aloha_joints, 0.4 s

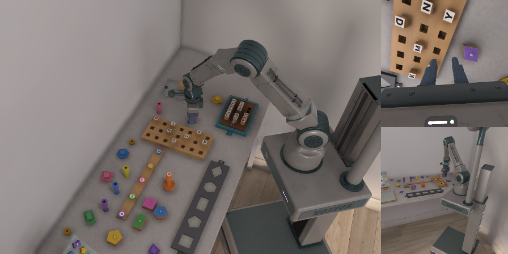R joints 22 40 -26 109 28 37 -54, 417 -325 92, -1 0 -100, -18 -98 0, 28. Torso joints 577. Base. Camera 771 822 1413, -19 -63 -75, -97 24 5
[0.378, 0.703, -0.460, 1.908, 0.482, 0.652, -0.951, 0.25, 0.577, 0.000, 0.000, 0.000]

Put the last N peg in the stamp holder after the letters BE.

[0.258, 0.832, -0.531, 1.705, 0.563, 0.769, -0.570, 0.25, 0.577, 0.000, 0.000, 0.000]
